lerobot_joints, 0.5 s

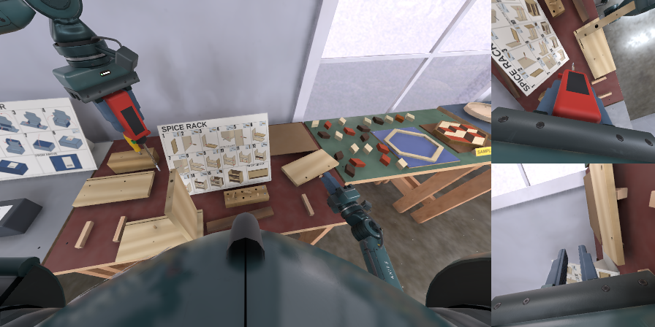R joints -15 12 13 94 -60 28 -16, 479 -307 897, 96 27 0, 0 0 -100, 20. L joints 120 56 -104 103 109 -98 107, 435 274 1182, -1 0 -100, -87 49 1, 42. Torso joints 478. Base. Head 0 49. Camera 108 2 1403, 66 0 -75, 0 -100 0
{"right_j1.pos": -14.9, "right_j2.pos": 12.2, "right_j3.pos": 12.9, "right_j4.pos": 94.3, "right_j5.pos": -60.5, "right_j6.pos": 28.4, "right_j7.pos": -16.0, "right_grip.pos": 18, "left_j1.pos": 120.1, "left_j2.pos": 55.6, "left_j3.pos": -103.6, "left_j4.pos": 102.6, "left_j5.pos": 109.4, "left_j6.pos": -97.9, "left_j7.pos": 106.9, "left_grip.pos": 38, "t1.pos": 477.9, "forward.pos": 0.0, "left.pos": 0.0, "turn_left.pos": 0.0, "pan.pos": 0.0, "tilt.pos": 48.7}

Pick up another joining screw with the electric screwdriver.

{"right_j1.pos": -14.8, "right_j2.pos": 12.3, "right_j3.pos": 12.8, "right_j4.pos": 94.2, "right_j5.pos": -60.5, "right_j6.pos": 28.4, "right_j7.pos": -16.0, "right_grip.pos": 18, "left_j1.pos": 120.1, "left_j2.pos": 55.5, "left_j3.pos": -103.6, "left_j4.pos": 102.3, "left_j5.pos": 109.4, "left_j6.pos": -98.0, "left_j7.pos": 106.6, "left_grip.pos": 29, "t1.pos": 478.0, "forward.pos": -47.4, "left.pos": -70.8, "turn_left.pos": 7.6, "pan.pos": -0.1, "tilt.pos": 48.6}
